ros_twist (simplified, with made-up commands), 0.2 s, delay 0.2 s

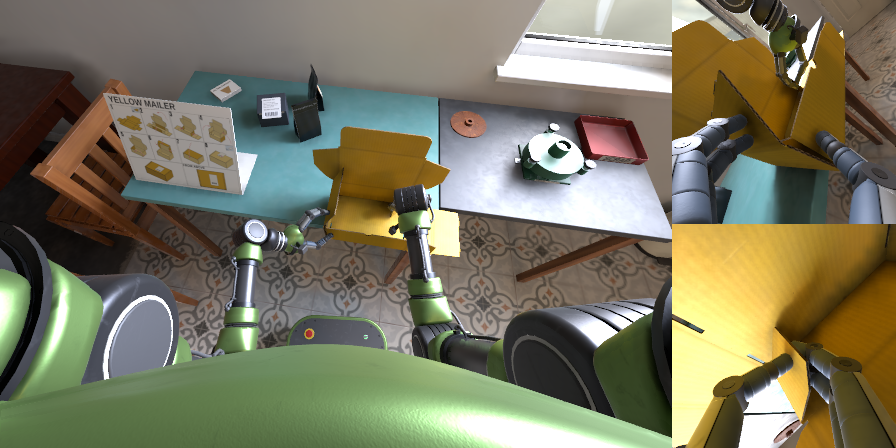R 527 -185 829, 55 14 -82, 50 73 47, 0, tips 0 1 141, 12 13 148, -12 13 147. L 442 52 871, 54 -83 -15, -51 -18 -84, 71, tips 0 44 146, 12 -48 146, -12 -41 146. Base. Camera 91 4 1622, 43 2 -90, 5 -100 0

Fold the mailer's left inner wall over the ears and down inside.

right_twist: {linear: {x: 0.000, y: 0.000, z: 0.000}, angular: {x: 0.00, y: 0.00, z: 0.00}}
right_gripper: {position: 0.000}
right_thumb: {thumb_x: 0.000, thumb_y: 0.000, thumb_z: 0.000}
right_index: {index_x: 0.000, index_y: 0.000, index_z: 0.000}
right_middle: {middle_x: 0.000, middle_y: 0.000, middle_z: 0.000}
left_twist: {linear: {x: -0.004, y: -0.029, z: -0.021}, angular: {x: 0.73, y: -0.14, z: -0.15}}
left_gripper: {position: 0.050}
left_thumb: {thumb_x: 0.000, thumb_y: 0.000, thumb_z: 0.000}
left_index: {index_x: 0.000, index_y: 0.000, index_z: 0.000}
left_middle: {middle_x: 0.000, middle_y: 0.000, middle_z: 0.000}
cmd_vel: {linear: {x: 0.000, y: 0.000}, angular: {z: 0.00}}
